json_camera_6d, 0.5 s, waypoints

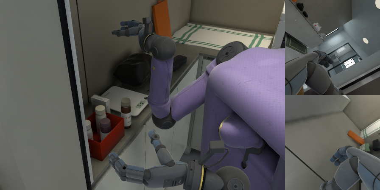R -75 -222 878, -95 -13 29, 31 -50 81, 54, tips 17 7 106, 26 76 107, 7 76 107. L -16 109 538, -65 -55 53, 76 -43 49, 83, tips 17 11 104, 26 -92 107, 7 -92 107. Camera 666, 1 -84 -54
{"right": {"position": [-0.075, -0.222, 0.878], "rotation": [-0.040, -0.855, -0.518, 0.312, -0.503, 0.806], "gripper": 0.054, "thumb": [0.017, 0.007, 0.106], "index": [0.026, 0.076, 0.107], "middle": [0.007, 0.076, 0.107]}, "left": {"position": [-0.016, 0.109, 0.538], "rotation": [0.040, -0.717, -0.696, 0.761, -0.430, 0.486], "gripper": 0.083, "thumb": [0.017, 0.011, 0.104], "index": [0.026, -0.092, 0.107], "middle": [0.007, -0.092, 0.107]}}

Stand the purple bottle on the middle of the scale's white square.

{"right": {"position": [-0.070, -0.102, 0.866], "rotation": [-0.345, -0.817, -0.462, 0.188, -0.542, 0.819], "gripper": 0.035, "thumb": [0.017, 0.012, 0.106], "index": [0.026, 0.069, 0.107], "middle": [0.007, 0.070, 0.107]}, "left": {"position": [-0.015, 0.108, 0.538], "rotation": [0.041, -0.717, -0.696, 0.761, -0.429, 0.486], "gripper": 0.083, "thumb": [0.017, 0.011, 0.104], "index": [0.026, -0.092, 0.107], "middle": [0.007, -0.092, 0.107]}}
